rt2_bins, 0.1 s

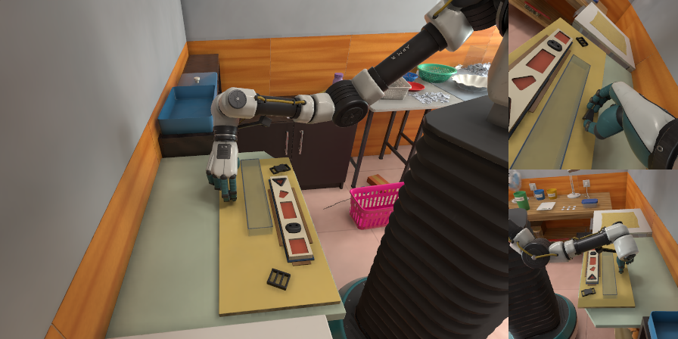R 533 -328 888, 0 0 -100, 49 87 0, 22, tips 16 27 124, 24 64 126, 6 64 125, -10 40 61, -21 40 55. Base. Camera 714 219 1371, -34 -74 -58, -90 43 -2

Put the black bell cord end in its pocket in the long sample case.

0 122 131 135 128 128 123 236 128 128 128 128 128 128 128 128 128 128 128 128 128 128 128 128 128 128
